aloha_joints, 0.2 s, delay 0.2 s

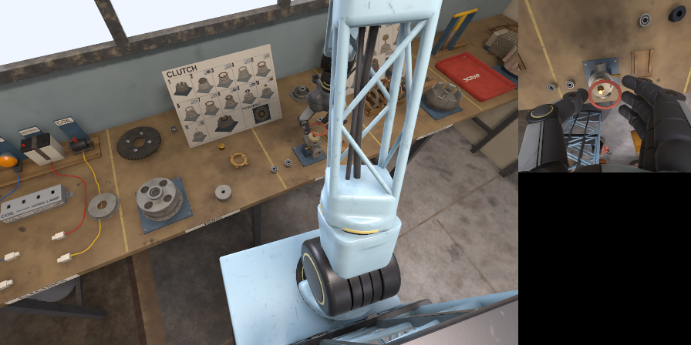R joints 0 23 -25 125 16 35 55, 543 -188 155, 1 -1 -100, -3 -100 1, 58, tips 0 -41 176, 30 37 178, 0 40 178, -30 39 178. Torso joints 498. Camera 6 185 835, 51 -15 -85, -28 -96 0
[0.001, 0.399, -0.430, 2.175, 0.283, 0.609, 0.966, 0.38, 0.000, -0.041, 0.176, 0.030, 0.037, 0.178, 0.000, 0.040, 0.178, -0.030, 0.039, 0.178, 0.498]

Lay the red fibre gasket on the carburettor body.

[-0.001, 0.405, -0.421, 2.186, 0.293, 0.596, 0.967, 0.36, 0.000, -0.039, 0.176, 0.030, 0.038, 0.178, 0.000, 0.038, 0.178, -0.030, 0.039, 0.178, 0.498]
